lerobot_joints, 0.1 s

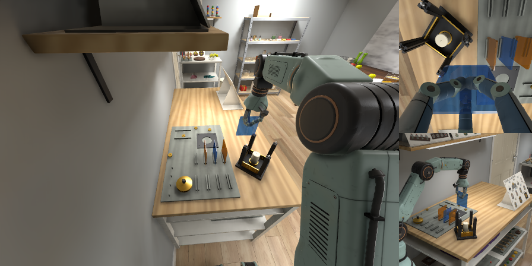R joints 8 23 68 2 80 -65, 540 -71 274, 0 1 -100, 55 84 1, 0, tips 0 -6 146, 6 3 145, -9 6 146. Torso joints 260. Base. Head -5 41. Camera 57 203 657, 75 -6 -66, -8 -100 0
{"j1.pos": 8.0, "j2.pos": 22.6, "j3.pos": 68.4, "j4.pos": 1.7, "j5.pos": 80.3, "j6.pos": -64.9, "grip.pos": 0, "thumb_x.pos": 0.0, "thumb_y.pos": -5.8, "thumb_z.pos": 145.6, "index_x.pos": 5.6, "index_y.pos": 3.1, "index_z.pos": 145.0, "middle_x.pos": -9.5, "middle_y.pos": 5.6, "middle_z.pos": 146.2, "t1.pos": 260.4, "forward.pos": 0.0, "left.pos": 0.0, "turn_left.pos": 0.0, "pan.pos": -4.5, "tilt.pos": 41.4}

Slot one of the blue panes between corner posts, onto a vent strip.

{"j1.pos": 13.8, "j2.pos": 23.8, "j3.pos": 66.5, "j4.pos": 2.5, "j5.pos": 81.0, "j6.pos": -51.3, "grip.pos": 13, "thumb_x.pos": 0.0, "thumb_y.pos": 13.3, "thumb_z.pos": 133.6, "index_x.pos": -16.4, "index_y.pos": -9.3, "index_z.pos": 126.2, "middle_x.pos": 16.7, "middle_y.pos": -9.9, "middle_z.pos": 125.7, "t1.pos": 260.5, "forward.pos": 0.0, "left.pos": 0.0, "turn_left.pos": 0.0, "pan.pos": -4.5, "tilt.pos": 41.4}
